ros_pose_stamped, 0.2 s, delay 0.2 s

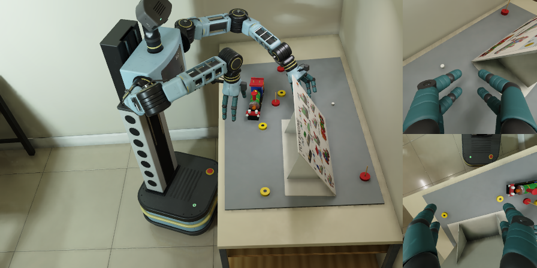R 433 -130 1075, 0 0 -100, 0 100 0, 112, tips 19 -66 131, 19 66 131, -19 66 131, -19 -66 131. L 654 208 889, 62 -27 -73, -39 -92 0, 27, tips 19 22 131, 19 -22 131, -19 -22 131, -19 22 131. Base. Camera 890 -1253 2213, -34 60 -72, 92 36 -13
right_pose: {position: {x: 0.4333, y: -0.1302, z: 1.0753}, orientation: {x: 0.000, y: -1.000, z: 0.001, w: 0.000}}
right_gripper: {position: 0.1117}
right_thumb: {thumb_x: 0.0186, thumb_y: -0.0659, thumb_z: 0.1312}
right_index: {index_x: 0.0186, index_y: 0.0657, index_z: 0.1312}
right_middle: {middle_x: -0.0186, middle_y: 0.0657, middle_z: 0.1312}
right_ring: {ring_x: -0.0186, ring_y: -0.0657, ring_z: 0.1312}
left_pose: {position: {x: 0.6542, y: 0.2079, z: 0.8888}, orientation: {x: 0.913, y: -0.184, z: 0.357, w: 0.074}}
left_gripper: {position: 0.0273}
left_thumb: {thumb_x: 0.0186, thumb_y: 0.0217, thumb_z: 0.1312}
left_index: {index_x: 0.0186, index_y: -0.0218, index_z: 0.1309}
left_middle: {middle_x: -0.0186, middle_y: -0.0222, middle_z: 0.1311}
left_ring: {ring_x: -0.0186, ring_y: 0.0220, ring_z: 0.1308}
base: {forward: 0.0000, left: 0.0000, turn_left: 0.000}

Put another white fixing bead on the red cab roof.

right_pose: {position: {x: 0.4335, y: -0.1303, z: 1.0749}, orientation: {x: 0.000, y: -1.000, z: 0.000, w: 0.001}}
left_pose: {position: {x: 0.7519, y: 0.2546, z: 0.8589}, orientation: {x: 0.903, y: -0.123, z: 0.408, w: 0.058}}
left_gripper: {position: 0.0271}
left_thumb: {thumb_x: 0.0186, thumb_y: 0.0221, thumb_z: 0.1313}
left_index: {index_x: 0.0186, index_y: -0.0222, index_z: 0.1309}
